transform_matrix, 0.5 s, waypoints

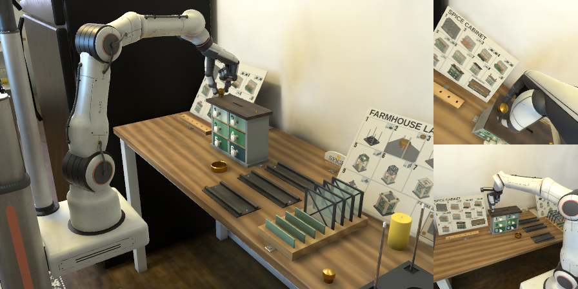R 660 223 236, 0 1 -100, 100 1 0, 13, tips 21 42 176, 22 91 178, 9 63 99, -14 58 88, -31 57 79. Base. Camera -218 -1162 694, 48 78 -39, 85 -53 -2
matrix: -0.011 1.000 0.003 0.660 1.000 0.011 0.006 0.223 0.006 0.003 -1.000 0.236; gripper: 0.013; thumb: 0.021 0.042 0.176; index: 0.022 0.091 0.178; middle: 0.009 0.063 0.099; ring: -0.014 0.058 0.088; little: -0.031 0.057 0.079
base: 0.000 0.000 0.000

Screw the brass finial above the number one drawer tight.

matrix: -0.010 1.000 0.001 0.660 1.000 0.010 0.005 0.223 0.005 0.001 -1.000 0.236; gripper: 0.004; thumb: -0.001 0.049 0.176; index: 0.042 0.083 0.178; middle: 0.009 0.063 0.098; ring: -0.014 0.058 0.089; little: -0.030 0.058 0.078
